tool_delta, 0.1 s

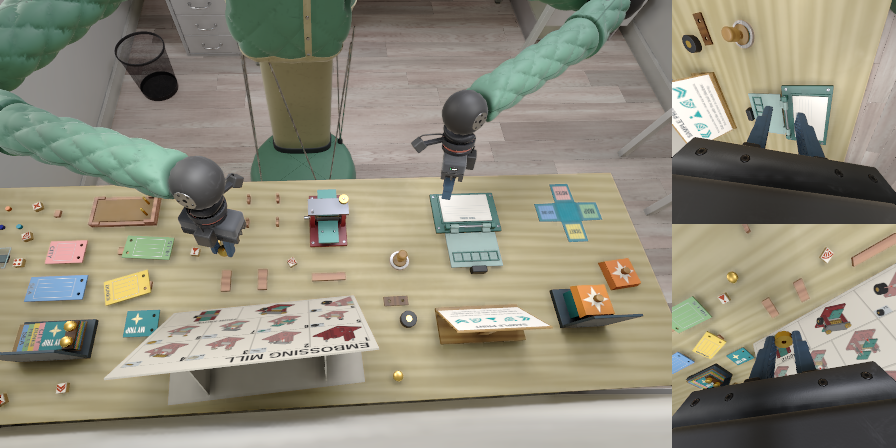R -213 733 279, -1 98 -18, 98 -3 -22, 23. L 300 768 457, 9 95 -30, 27 26 92, 32. Base. Camera 1722, 3 91 42, 100 -4 0

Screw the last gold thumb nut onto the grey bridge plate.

R548541500493498477490 L500500500 B500500500
